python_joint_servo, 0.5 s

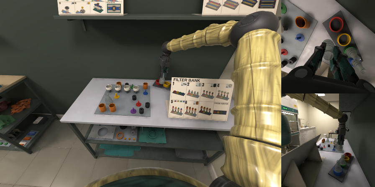R joints 127 32 27 74 -45 -66 14, 890 -399 176, -1 1 -100, 0 -100 -1, 23. Torso joints 637. Base. Head -13 40. Camera 133 -20 645, 75 -17 -64, -22 -98 0
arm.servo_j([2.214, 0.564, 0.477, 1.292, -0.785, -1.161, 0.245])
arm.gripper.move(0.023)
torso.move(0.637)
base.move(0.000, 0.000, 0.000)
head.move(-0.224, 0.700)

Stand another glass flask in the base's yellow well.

arm.servo_j([2.109, 0.580, 0.492, 1.079, -0.771, -1.217, 0.095])
arm.gripper.move(0.017)
